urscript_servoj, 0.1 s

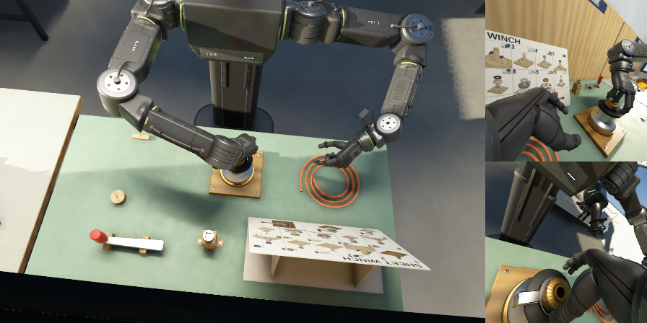R joints 92 13 -100 86 130 -73 -82, 403 58 918, -1 0 -100, -83 56 1, 66, tips 7 -3 103, 20 75 105, 5 75 105, -8 34 55, -18 32 51. L joints 103 97 -119 113 148 -44 -15, 397 292 950, -21 -79 -57, -97 26 -1, 25, tips 13 -13 105, 13 -65 106, 6 -37 62, -8 -34 55, -18 -33 50. Torso joints 671. Camera 840 65 1819, -41 0 -91, -9 100 4
servoj([1.6104, 0.2339, -1.7377, 1.5079, 2.2714, -1.2695, -1.4269]) # right
rq_move(47) # right
set_thumb([0.007, -0.003, 0.103]) # right
set_index([0.020, 0.075, 0.105]) # right
set_middle([0.005, 0.075, 0.105]) # right
set_ring([-0.008, 0.034, 0.055]) # right
set_little([-0.018, 0.032, 0.051]) # right
servoj([1.8008, 1.6907, -2.0746, 1.9678, 2.5803, -0.7660, -0.2646]) # left
rq_move(175) # left
set_thumb([0.013, -0.013, 0.105]) # left
set_index([0.013, -0.065, 0.106]) # left
set_middle([0.006, -0.037, 0.062]) # left
set_ring([-0.008, -0.034, 0.055]) # left
set_little([-0.018, -0.033, 0.050]) # left
set_torso([0.671])

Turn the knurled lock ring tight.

servoj([1.6133, 0.2370, -1.7517, 1.4752, 2.2806, -1.2861, -1.4548]) # right
rq_move(58) # right
set_thumb([0.013, 0.002, 0.104]) # right
set_index([0.020, 0.076, 0.105]) # right
servoj([1.7989, 1.6868, -2.0809, 1.9637, 2.5868, -0.7625, -0.2749]) # left
rq_move(174) # left
set_index([0.013, -0.066, 0.106]) # left
set_middle([0.006, -0.037, 0.061]) # left
set_ring([-0.008, -0.033, 0.055]) # left
set_torso([0.673])
